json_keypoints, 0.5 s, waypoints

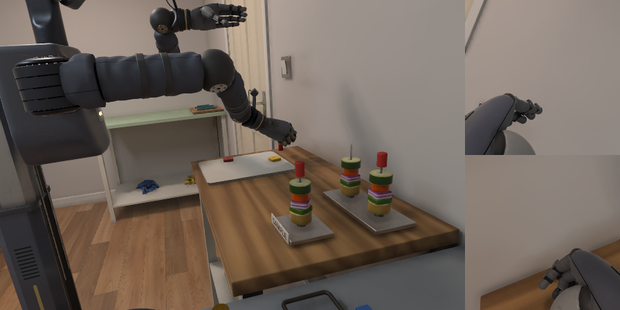R 723 39 61, 50 49 -72, 71 -71 2, 20, tips 15 22 125, 15 71 125, 6 43 74, -10 40 66, -22 39 60. L 552 17 476, 67 -67 -31, -73 -57 -36, 96, tips 15 12 123, 21 -106 124, 4 -106 125, -13 -107 122, -28 -104 102. Camera 207 -906 324, 30 91 -28, 94 -33 -9
{"right": {"points": [662.8, -18.8, 147.4, 708.7, 53.6, 61.1, 737.1, 25.3, 61.7], "thumb": [15.1, 22.1, 124.7], "index": [15.2, 71.1, 125.3], "middle": [6.2, 43.3, 74.2], "ring": [-9.7, 39.9, 65.9], "little": [-21.5, 38.5, 59.6]}, "left": {"points": [470.5, 97.1, 513.1, 508.9, -16.8, 455.4, 594.2, 49.8, 497.3], "thumb": [15.0, 12.0, 123.1], "index": [21.1, -105.6, 124.2], "middle": [4.0, -106.2, 125.3], "ring": [-12.6, -106.9, 121.5], "little": [-28.2, -104.4, 102.2]}}

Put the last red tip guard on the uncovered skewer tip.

{"right": {"points": [680.7, 33.5, 129.1, 714.6, 112.9, 43.4, 747.5, 89.7, 44.4], "thumb": [15.2, 21.9, 124.7], "index": [14.5, 71.4, 125.3], "middle": [6.1, 43.0, 73.6], "ring": [-9.7, 39.8, 65.8], "little": [-21.2, 38.5, 59.0]}, "left": {"points": [470.5, 97.5, 512.9, 508.8, -16.4, 455.2, 594.1, 50.1, 497.1]}}
